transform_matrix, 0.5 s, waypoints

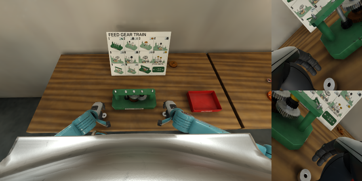R 305 -188 53, 0 0 -100, 100 -9 0, 47, tips 14 16 124, 24 78 125, 7 78 125. L 302 196 54, 0 0 -100, -100 -9 0, 48, tips 15 -16 124, 24 -78 125, 6 -78 125. Base. Camera 86 -1 696, 50 -1 -87, -1 -100 0
right matrix: 0.087 0.996 -0.001 0.305 0.996 -0.087 -0.003 -0.188 -0.003 -0.001 -1.000 0.053; gripper: 0.047; thumb: 0.014 0.016 0.124; index: 0.024 0.078 0.125; middle: 0.007 0.078 0.125
left matrix: 0.087 -0.996 0.000 0.302 -0.996 -0.087 0.004 0.196 -0.004 -0.001 -1.000 0.054; gripper: 0.048; thumb: 0.015 -0.016 0.124; index: 0.024 -0.078 0.125; middle: 0.006 -0.078 0.125
base: 0.000 0.000 0.000

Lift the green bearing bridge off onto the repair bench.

right matrix: 0.088 0.996 -0.002 0.343 0.996 -0.088 -0.003 -0.169 -0.003 -0.002 -1.000 0.158; gripper: 0.052; thumb: 0.015 0.013 0.124; index: 0.024 0.080 0.125; middle: 0.007 0.080 0.125
left matrix: 0.009 -1.000 0.004 0.341 -1.000 -0.009 0.002 0.177 -0.002 -0.004 -1.000 0.159; gripper: 0.052; thumb: 0.015 -0.013 0.124; index: 0.024 -0.080 0.125; middle: 0.006 -0.080 0.125
base: 0.000 0.001 0.000
